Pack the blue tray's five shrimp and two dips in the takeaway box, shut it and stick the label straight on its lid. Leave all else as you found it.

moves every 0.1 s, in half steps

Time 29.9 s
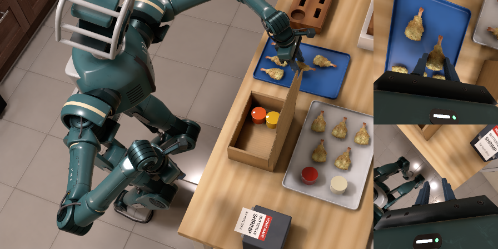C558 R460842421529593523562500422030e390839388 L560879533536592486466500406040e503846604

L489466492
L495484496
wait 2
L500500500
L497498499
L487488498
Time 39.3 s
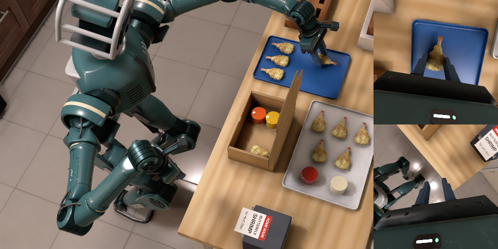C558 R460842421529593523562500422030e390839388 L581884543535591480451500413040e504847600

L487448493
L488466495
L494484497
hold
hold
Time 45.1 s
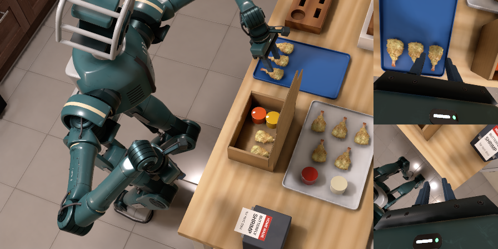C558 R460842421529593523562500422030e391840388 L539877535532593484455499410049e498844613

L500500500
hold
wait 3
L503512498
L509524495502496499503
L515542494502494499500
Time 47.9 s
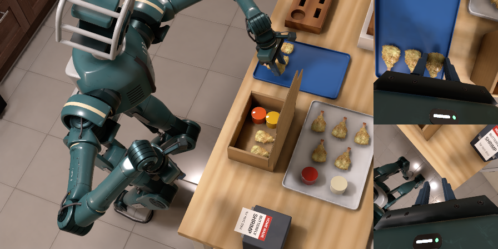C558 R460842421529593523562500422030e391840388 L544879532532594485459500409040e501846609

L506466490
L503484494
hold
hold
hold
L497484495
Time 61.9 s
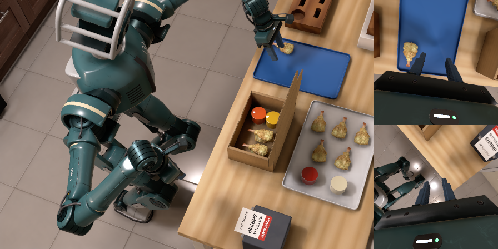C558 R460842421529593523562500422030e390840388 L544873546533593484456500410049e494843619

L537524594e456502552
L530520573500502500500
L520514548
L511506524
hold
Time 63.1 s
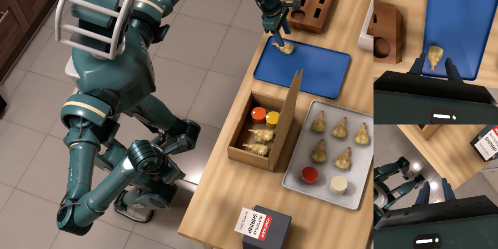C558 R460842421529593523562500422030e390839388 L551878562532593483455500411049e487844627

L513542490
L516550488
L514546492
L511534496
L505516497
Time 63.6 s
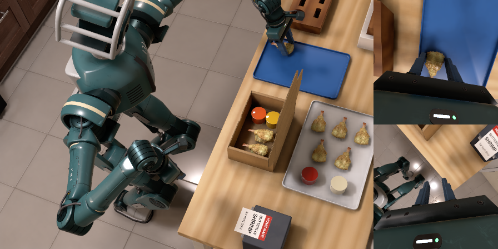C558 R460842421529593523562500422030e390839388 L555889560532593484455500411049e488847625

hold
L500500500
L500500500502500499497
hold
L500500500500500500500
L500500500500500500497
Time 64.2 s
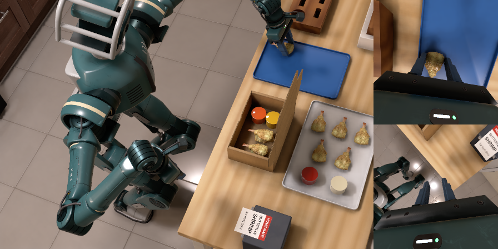C558 R460842421529593523562500422030e390839388 L555889560532593484455500411046e489847625

hold
L500500500500500500497
L500500500
L500500500500500500497
hold
hold
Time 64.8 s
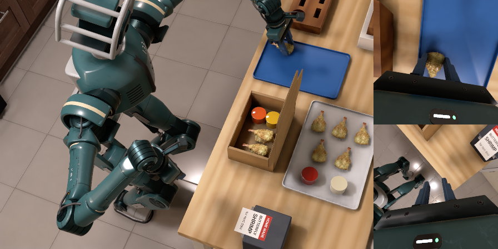C558 R460842421529593523562500422030e390839388 L555889560532593484455500410040e489847625

L500498500
L500488500
L500474500
L499454494
L499442487
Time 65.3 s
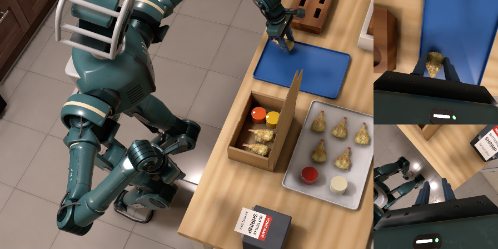C558 R460842421529593523562500422030e390839388 L554882559532593484455500411040e489846625

L498448485
L498464488
L499482494
hold
hold
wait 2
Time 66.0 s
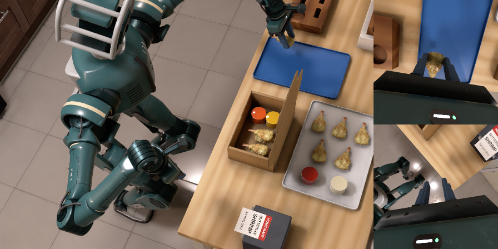C558 R460842421529593523562500422030e390839388 L554876557532593484455500411040e491844622

R504500500500498500500 L494494485
R512500500 L487486468
R521502500502496499500 L478470444499498498500
R527502499503492498500 L469460425
R537500497503490498500 L463456410500498500500e536472445
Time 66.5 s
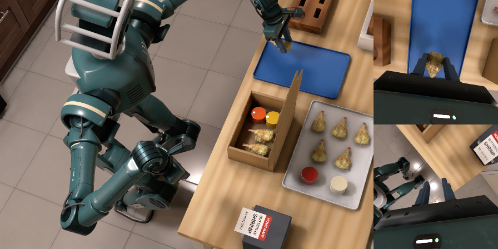C558 R464842421529592525565500424030e393840388 L550870547533593484456500410040e495842617

R546500497503488498500 L461458403500498500500
R555500499503486496500 L462462400
R556502498504484495500 L464468399499498498500
R556500498504484495500 L464472399499496498500
R558500497504486495500 L462476395
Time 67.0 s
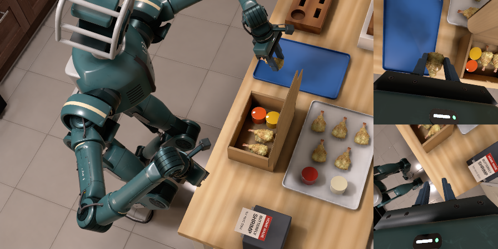C558 R478842421528591532574501433030e405840389 L540861521534593485458500409040e505836598

R556500498503486496500 L463484394
R556502498503486496500 L463488394498498501500
R556500498505486497500 L466492395497498499500
R556500498505484497500e544486517 L466494395499498498500
R556500498504484495500e542480518 L465496393499498498500
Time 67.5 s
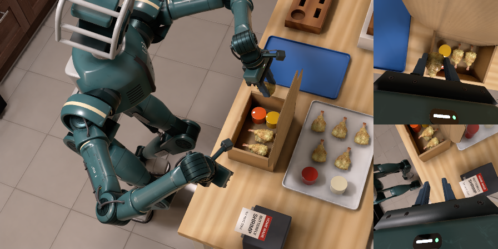C558 R493842420525588539582502444030e418838393 L531858493534593485460500408040e509831572

R555500496504486495500e543480519 L465496393499498498500
R555500496503486496500e546488525 L465498393499498498500
R556500498503486496500 L469508396499498498500
R555500499503486496500 L481542417
R549498498504486495500 L497574442
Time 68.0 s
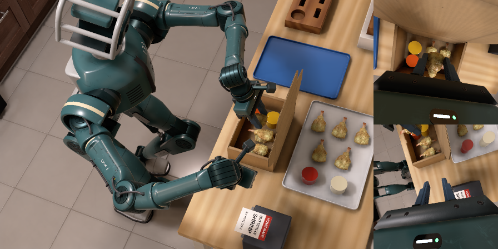C558 R507842419522586546589501455030e431834400 L523861467535592486462500408040e504829547

R541500500503490496500 L510594469
R531502498501492497500 L514594485
R522500499501494497500 L509574495
R516498500502496499500 L503550501498500501506
L500522500
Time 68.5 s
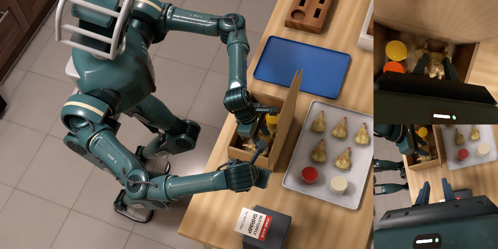C558 R515842419520585549592500462030e439831406 L525881462535592485462500408042e505840545

L500508500
L500500500
hold
hold
hold
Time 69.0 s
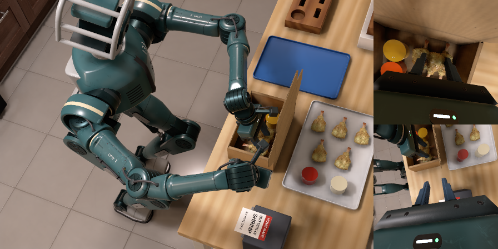C558 R515842419520585549592500462030e439831407 L525882462535592485462499408046e505840545

hold
L500482500
R502500499 L498462501502502499500
R503500501 L492440507502514499500
L487428519503526501497
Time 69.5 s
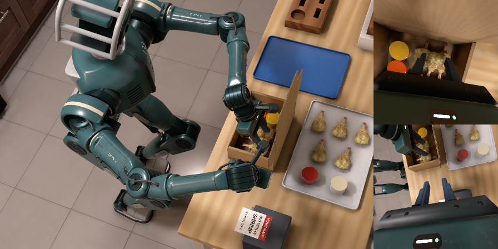C558 R515842419520585549592500462030e439831407 L525875463535592484458500409046e505837545

R504500503 L493424541503534501500
R504500503 L500432562504538503500
R505500502 L511442581504538503500
R506500503 L516448594504538503494
R507500505 L519450599505536502500
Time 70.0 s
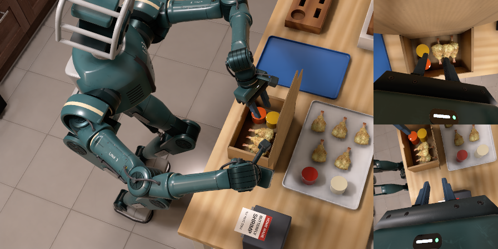C558 R516842420520585549592500462030e440831408 L525858480528593476431502427037e508831564

R509500504 L522452600505536502497
R508500502 L523452597504536503500
R508500502 L525456589504538503500
R511500503 L530464573505538502500
R512500505 L535474554505538502497
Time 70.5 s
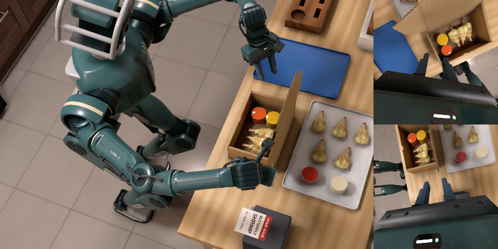C558 R519842421520585549592500462030e443830410 L531846503518594471411503454034e507830584

R512500505 L538480538505540502500
R511500503 L541484528504540503500
R509500504 L541488516504540503500
R508500502 L542492509505540502500
R508500502 L544496505505540502500
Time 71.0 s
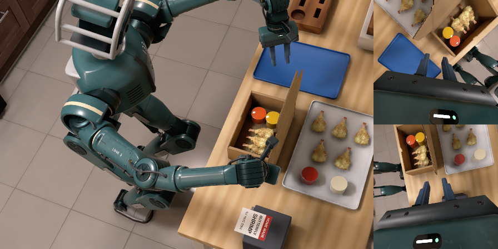C558 R521842422520585549592500462030e445828413 L542842510505595471401502488031e507829582

R506500503 L544498501504540500500
R506500503 L546498497503540501500
L547498494504540500500
R503500501 L548500491504540500500
R503500501 L543502492504536500500
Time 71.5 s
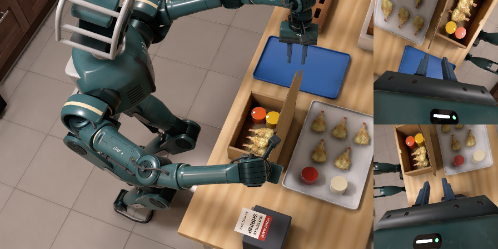C558 R523842422520585549592500462030e446828414 L554842510494596474403501524031e507824568

R503500501 L536500494503528501500
L521500497503518501500
L511500499502510499500
hold
R501500502
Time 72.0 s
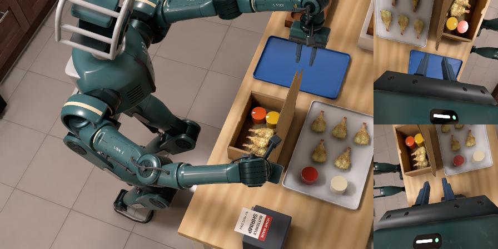C558 R523842423520585549592500462030e447827415 L559842509490597476408500539031e503819554

L501500502
hold
hold
hold
R500504504 L499504494
R500510509500500500497 L498508488498498501497
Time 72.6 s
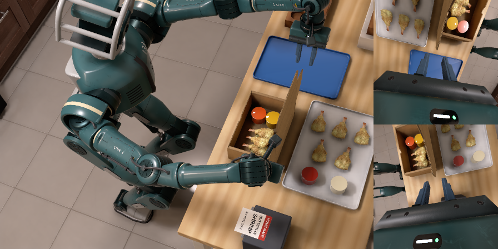C558 R523843423520585549592500462030e447828415 L559842508490597476408500538031e503819554

R503520517 L493514476
R506528522 L492518470498500501497
R508532523 L488520466500500500500
R509532520499500498497 L487520468
R507526517 L491516475
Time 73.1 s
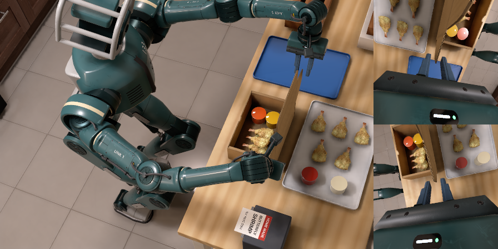C558 R525849428520585549592500462024e446833412 L556847501490597476407500538025e504823553

R504516511 L493510483
R503506505 L495506491
R501502502
hold
R499500498500500500476 L500500500500500500475
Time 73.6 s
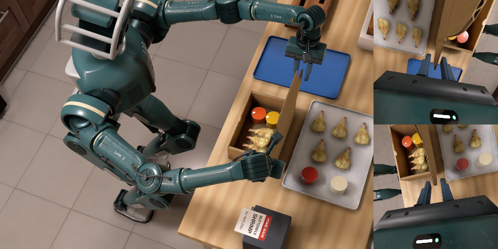C558 R525851430521585549592499462024e445835412 L555848499490597476407500537025e504824553

hold
R500500500
hold
hold
hold
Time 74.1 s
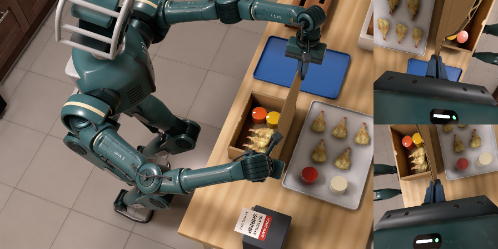C558 R525851430521585549592499462002e445835412 L555848499490597476407500537002e504824553

hold
hold
R498500501500506500500 L498500501500494500500
R495500503500512500500 L497500502500486500500
R490502506500524500500 L492500502499476498500
R486502508499532498500 L489502504499468498500
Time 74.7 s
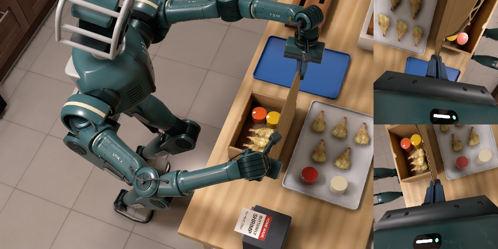C558 R524851430525585547589499454002e442837408 L554848499493597475404500529002e506825557

R484502512499538498500 L484502504499462498500
R484502512500540500500 L483502503498460501500
R485504513500540500500 L482502501498460501500
R486504515500540500500 L484504500497460499500
R487504517499540498500 L483504498497460499500
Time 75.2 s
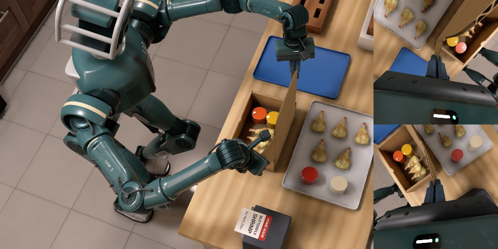C558 R520852433541584535567498426002e432840400 L550848500503596473400502495002e508828569

R487504517499540498500 L482504496497458499500
R489504518501540497500 L482504496497460499500
R490504519501540497500 L484504495496460497500
R492506518501540497500 L483504494496460497500
R493506520501540497500 L483504494496460497500
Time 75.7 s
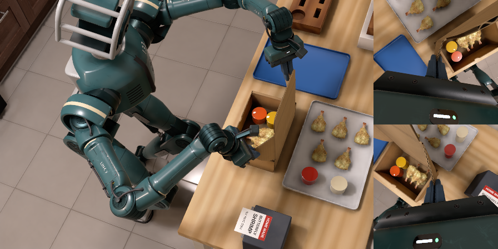C558 R516852438554582518537496407002e427840397 L546849499515595474409504459002e508829574

R495506519501540497500 L482506492496462497500
R495506519500540496500 L483506491496462497500
R496506521500540496500 L483506491495462496500
R496506521501540493500 L483506491493462495500
R497506520501538493500 L482506489493462495500
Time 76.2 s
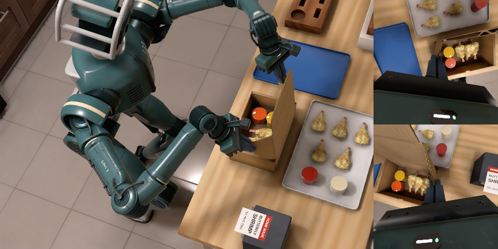C558 R514853443562579498502496400002e428838398 L541850498527593477429504430002e508829576

R497506520501538493500 L484506488493462495500
R497508520501538490500 L484508488492462493500
R496510521499538487500 L482510489490464490500
R494514522499534482500 L480512493487468485500
R492516518496528477500 L479516496485474481500
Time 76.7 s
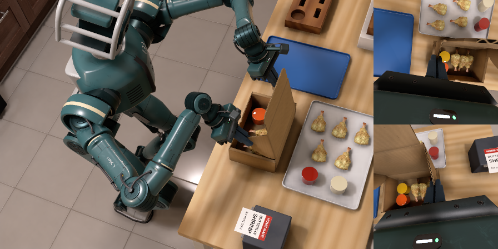C558 R513855449567571477469498405002e435838402 L537851496542589481456501410002e508829576

R490522515493520472500 L477520499484480475500
R486526512490512469500 L477524504483488470500
R485528511486506467500 L476528507484494468500
R484530509486502467500 L477530508483498466500
R488532507484500468500e497520495 L479532507486500467500
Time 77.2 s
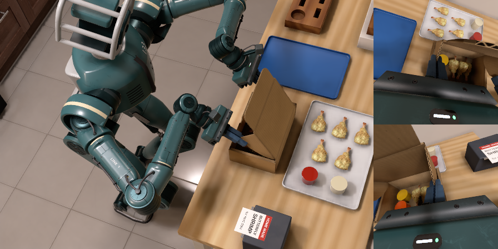C558 R510862452582545464459502409002e436845402 L531857497567570474466498406002e508834583

R490530506485500469500e501486502 L482532505487502468500e500522521
R493522508489498476500e511436512 L487526505489502476500e498514513
R497512504492500486500e514402517 L490516503494500485514
R499506498496500493500e509428516 L496510500
Re502468508
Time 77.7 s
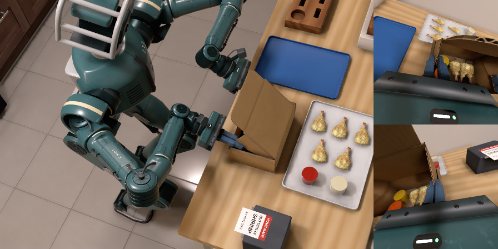C558 R508867453589526462460503408002e437832405 L528863498579553469465498406014e508838585

hold
L498496501500502500500
L488490507502502499500
L474480515504504500500
L457464522512510500500
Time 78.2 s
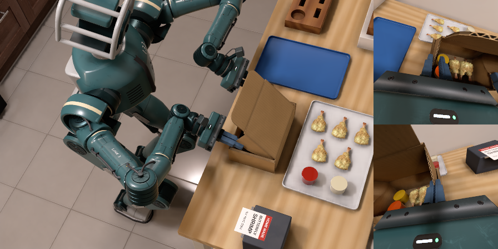C558 R508867453589527462460503408002e437831405 L525861499579553469464499407016e508837586

L447450528518518499500
L451448523522522499500
L464452518527526499503
L473456513529528498500
L474454510529528498503
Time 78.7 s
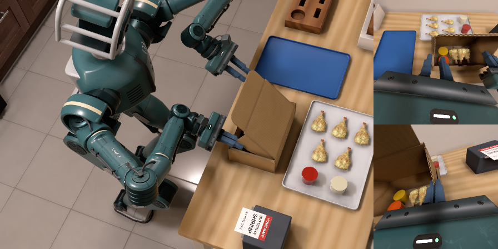C558 R508867453589527462460503408002e437831405 L514848504572559465445518418019e505827591

L478454506529526498500
L484456500530526499504
L487458493528528500500
L493456488527528499505
L498456480529528498500
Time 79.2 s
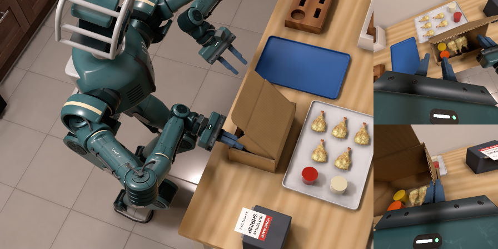C558 R508867453589527462460503408002e437831405 L510837504564568463428536441031e503819590

L502456476529528498506
L505458472529528498500
L510460469529528498506
L513466465529528498500
L515472466529528498504
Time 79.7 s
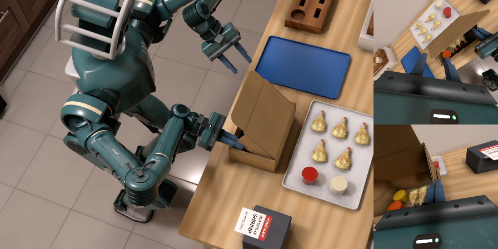C558 R508867453589527462460503408002e437831405 L511826496556576467417549472043e502812581

L520482466529526498500
L523490464529526498504
L527502462527528499500
L529510463527528499503
L533516461529528498500
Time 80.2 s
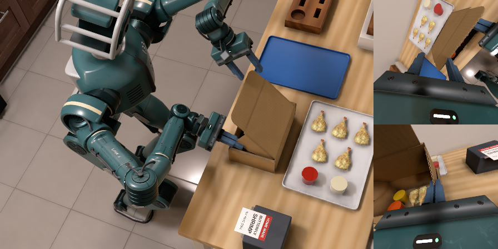C558 R508867453589527462460503408002e437831405 L518824487549583474415552506054e501809569

L531518462528528496500
L521526468524526498500
L505534481519520501500
L482544496515512506500
L466550510510504513500
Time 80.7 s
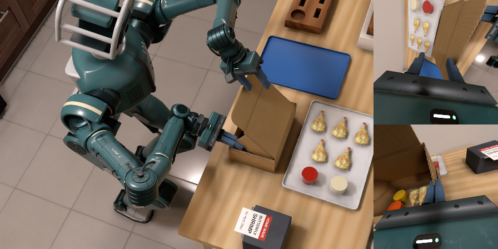C558 R508867453589527462460503408002e437831405 L521832480544588482419548533054e501811560

L468558513509500520500
L478566510508500523504
L494572501507500521500
L507568496507500517494
L520562491507500512500
